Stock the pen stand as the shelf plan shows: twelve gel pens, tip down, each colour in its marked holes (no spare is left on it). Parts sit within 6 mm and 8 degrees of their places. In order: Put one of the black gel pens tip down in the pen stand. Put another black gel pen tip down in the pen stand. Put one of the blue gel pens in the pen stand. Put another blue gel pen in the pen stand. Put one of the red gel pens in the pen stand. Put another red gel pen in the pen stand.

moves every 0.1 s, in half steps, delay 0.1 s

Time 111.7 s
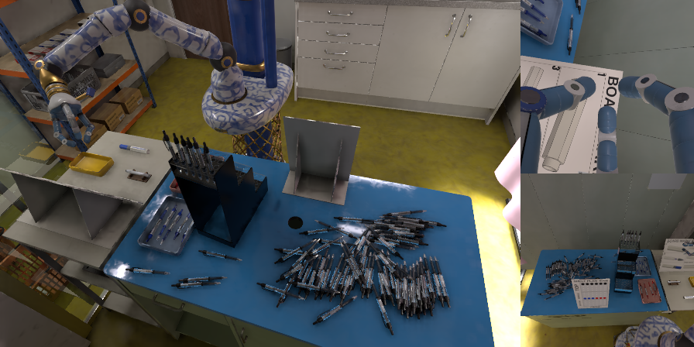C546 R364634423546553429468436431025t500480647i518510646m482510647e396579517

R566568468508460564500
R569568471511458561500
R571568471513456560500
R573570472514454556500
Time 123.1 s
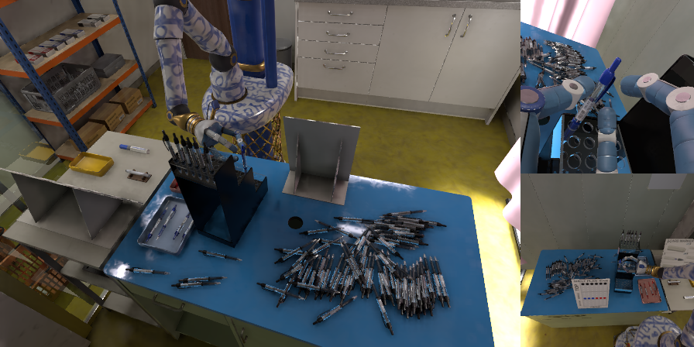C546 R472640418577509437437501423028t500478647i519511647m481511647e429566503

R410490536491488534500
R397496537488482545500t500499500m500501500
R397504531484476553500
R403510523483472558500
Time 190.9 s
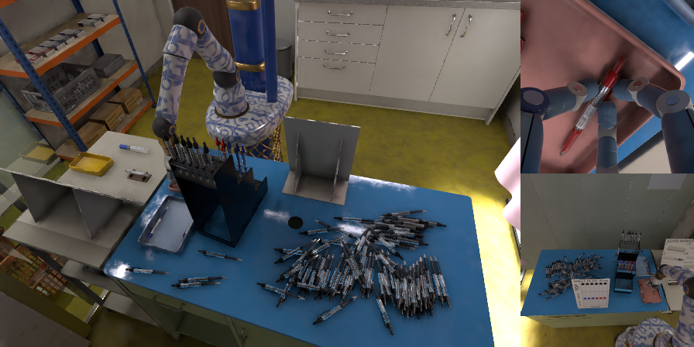C546 R414706449500600500402500520014t500482646i512507647m489507646e439584500

Ri495497500m504498500
Ri495497500m504497500
Rm504497500
Rt500501500i495496500m505497500
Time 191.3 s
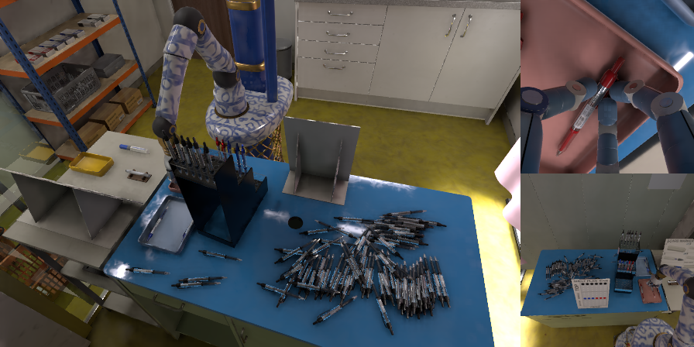C546 R414706449500600500402500520010t500481647i508505647m492505647e440584500

Rt500504499i496497498m503498498
Rt500507497i492495495m507496495
hold
Rt500508497i492494495m507496496
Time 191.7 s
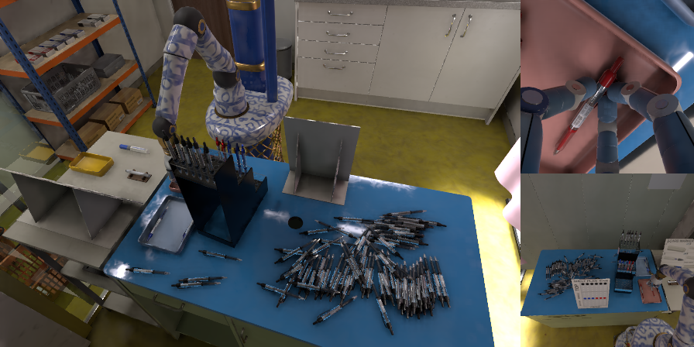C546 R414706449500600500402500520007t500481647i507505647m494504646e440584500

hold
hold
R501494501
R501480501
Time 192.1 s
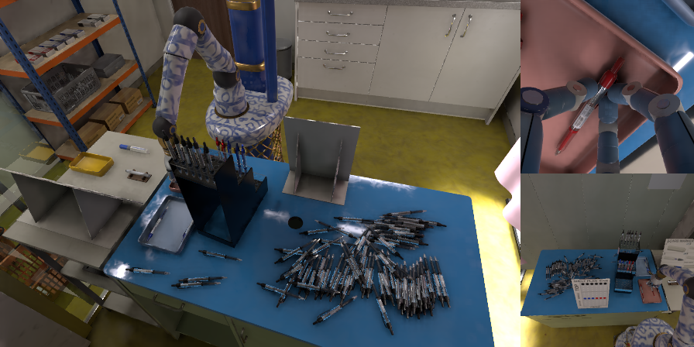C546 R415706449500600500402500520007t500482647i507505647m494505646e440584500

R500454500
R500438500
R500454500
hold
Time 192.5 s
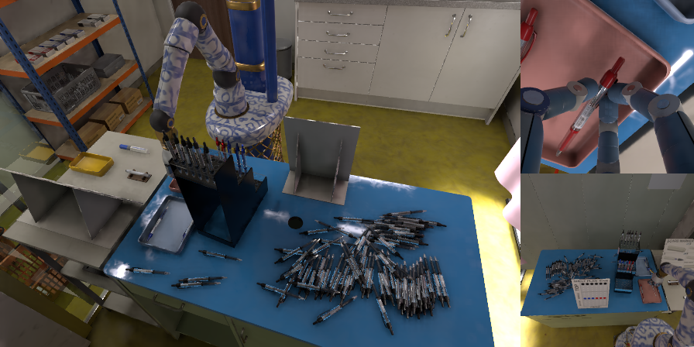C546 R415696449500600500402500520007t500482647i507505647m494505647e442580506

hold
hold
R503472503496496496500
R506440506492488491500
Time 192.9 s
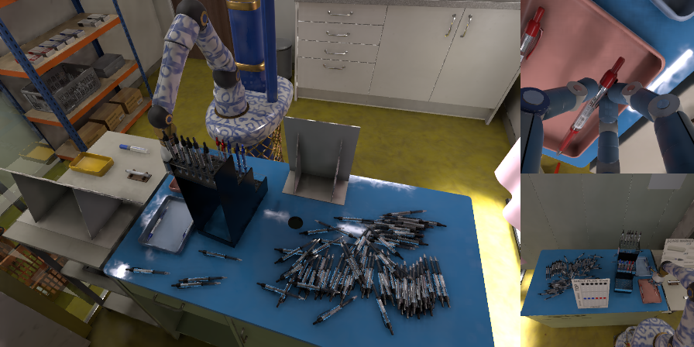C546 R415695449500600500402500520007t500482647i507505647m494505647e442579508

R511416509482476484500
R517408506472464477500
R518410502467458474500
R520420498464458471500
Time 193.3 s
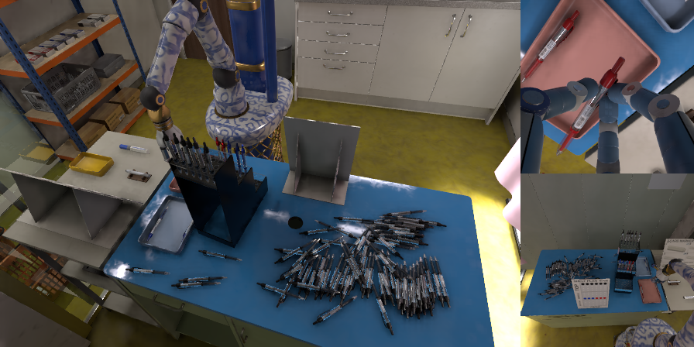C546 R418677450515598486401514498007t500482646i507506647m494505647e441573523

R524430494463460469500
R524434491461462471500
R529436487460466472500
R530438482460470472500
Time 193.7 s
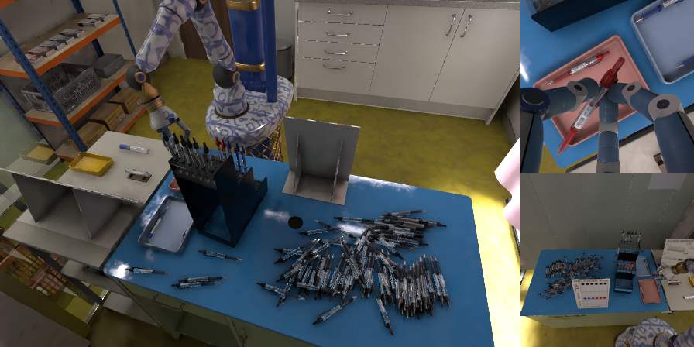C546 R424662448540586468411529465007t500482646i507506647m494505647e440572529

R533440480458472473500
R536442477455476473500
R537446475454484475500
R539448474453488476500
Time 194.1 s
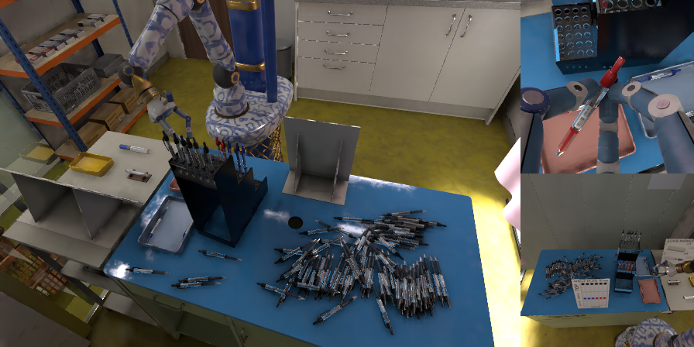C546 R432648443562564454425529441007t500482646i507506647m494505647e439572530

R540452473451492478500
R539456471451496478500
R539460471451502480500
R539462468451506483500
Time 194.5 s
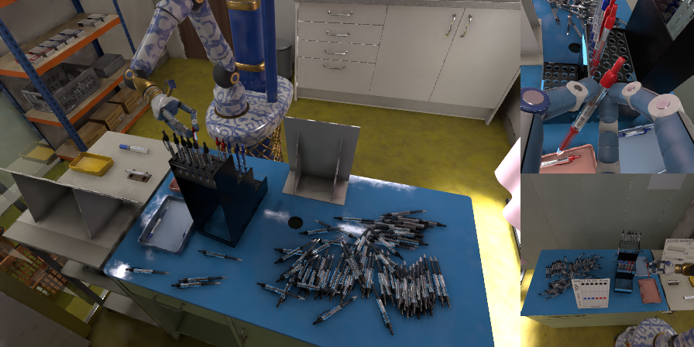C546 R441637437572535439432517429007t500482646i507506647m494505647e438572530

R542464469454508483500
R542468469458510485500
R535478473469510488500
R527488477479506492500
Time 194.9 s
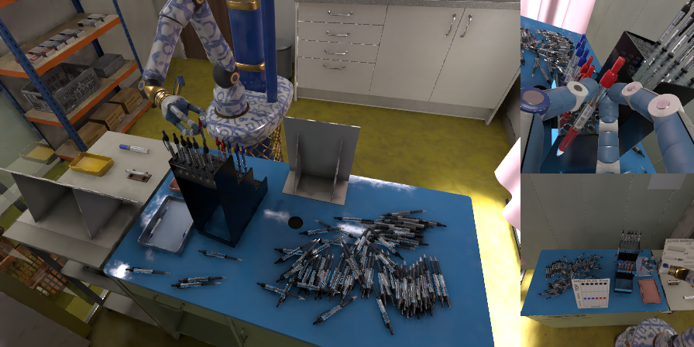C546 R449629429569506428428502431007t500482646i507506647m494505647e438572527

R516496485
R506500494496502498500
hold
hold
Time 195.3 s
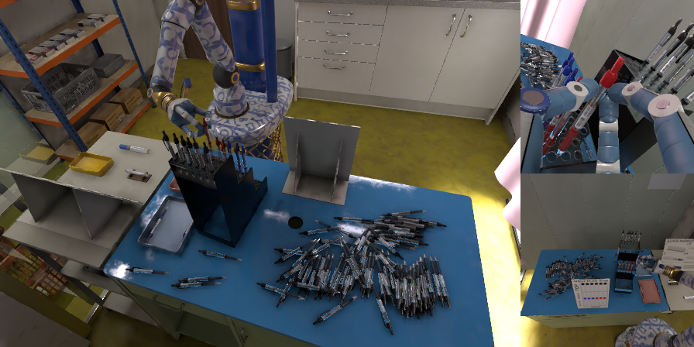C546 R452628427568499427427499432007t500482646i507506647m494505647e438573526

R506504497503500500500
R511510495
R510514496503500500500
R506516497
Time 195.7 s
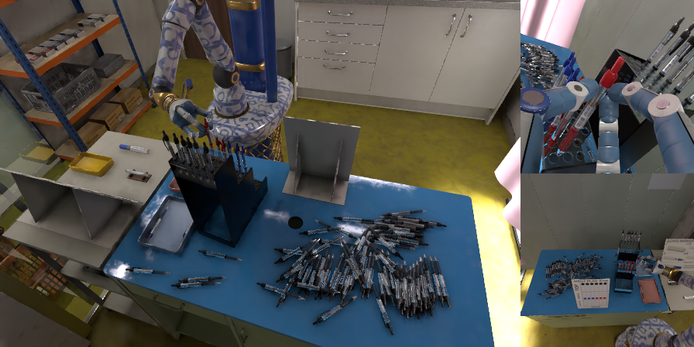C546 R454629426568500427427500432007t500482646i507506647m494505647e438573525

R503516500
R500518500
R500522500
R499528499
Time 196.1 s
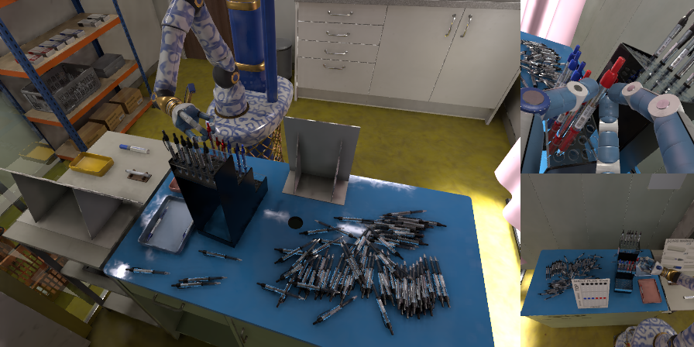C546 R454633426568500427427500432007t500482646i507506647m494505647e436574523

R499532501
R499532501
R497526500
R499522499
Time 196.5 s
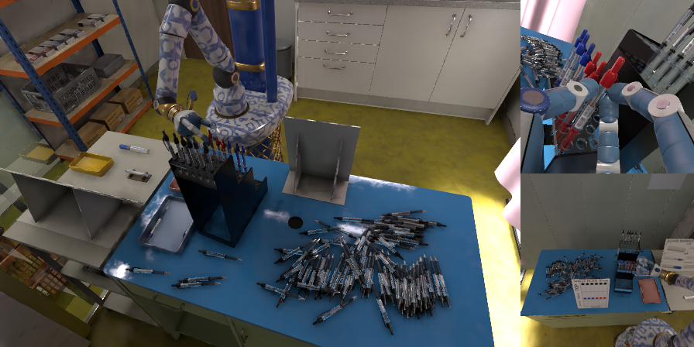C546 R454640426568500427427500432007t500482646i507506647m494505647e433576519

R500514500
R500510500
hold
hold
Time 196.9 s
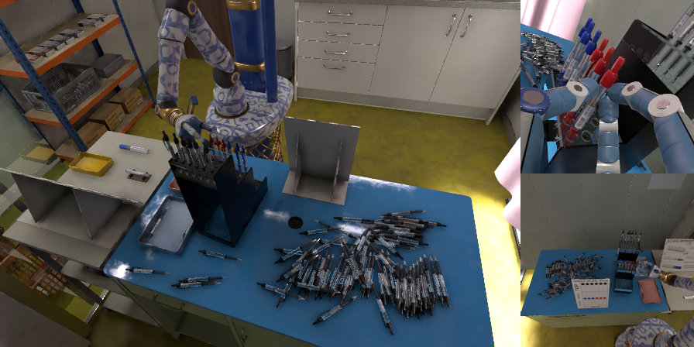C546 R454643426568500427427500432007t500482646i507506647m494505647e432577517

hold
Ri492494495
Rt500504498i497497496m502497497
Rt500500499i505501498m493502499
Rt500497500i511505499m488505500
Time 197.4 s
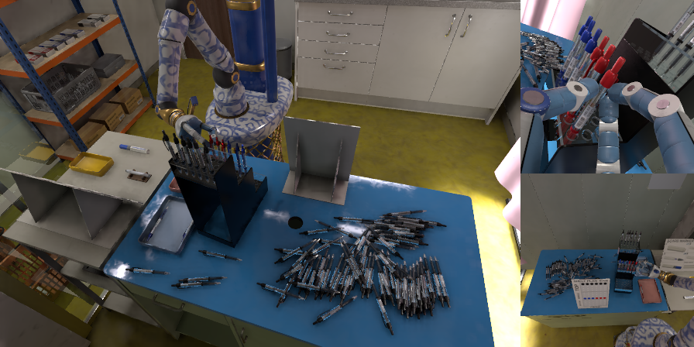C546 R454643426568500427427500432007t500482646i507506647m494505646e432577517

Rt500496501i512505501m487506501
Ri511504501m489505501
Rt500498500i505502500m495502500
Ri501500500m499500500
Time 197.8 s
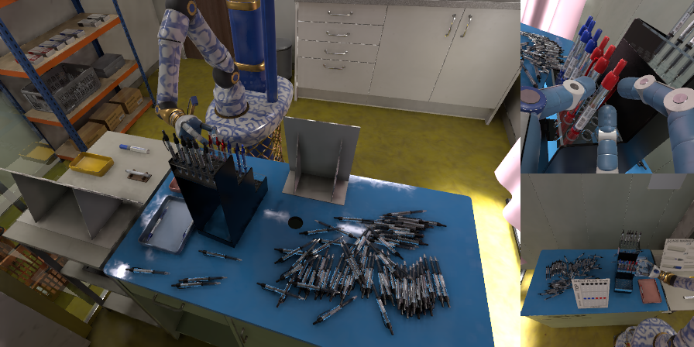C546 R454643426568500427427500432027t500479647i519511647m481511647e432577517

R499498501
R494492508m501500500
R485484517
R478478523
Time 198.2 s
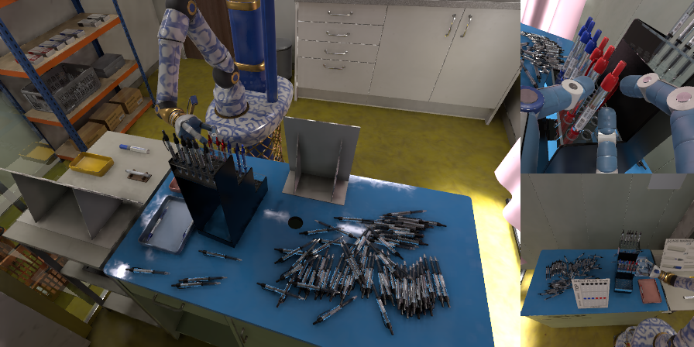C546 R453642427568500426426501432028t500478646i519511647m481511646e432576519

R475472529
R468464536
R462460541t500497500i503502500m497502500
R468466536t500491500i508505500m492504500
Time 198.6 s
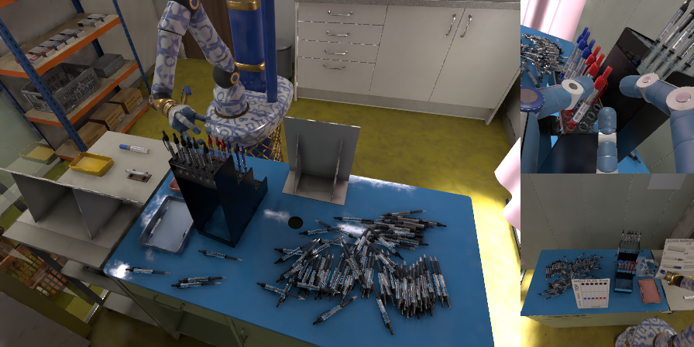C546 R446635434568501426426501432028t500478646i519511647m481511646e435573526

R477476525t500488500i510506500m490506500
R487488512t500491500
R496494504m495503500
hold
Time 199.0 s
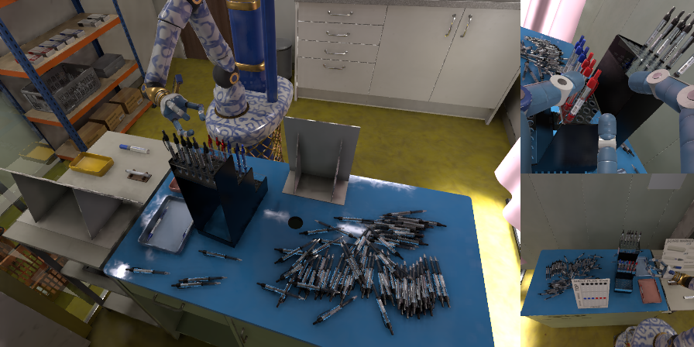C546 R442631439568501426426501432049t500467646i528516647m472516646e437572529

hold
hold
hold
hold
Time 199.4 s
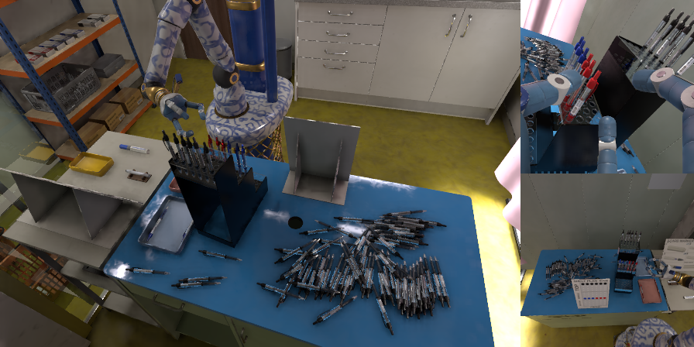C546 R442631439568500427427501432051t500466646i529517647m471517647e436572529

hold
hold
hold
hold
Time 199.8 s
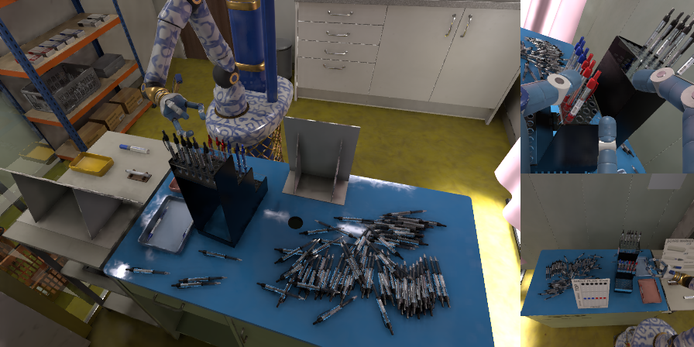C546 R442631439568500427427501432051t500466646i529517647m471517647e436572529

done
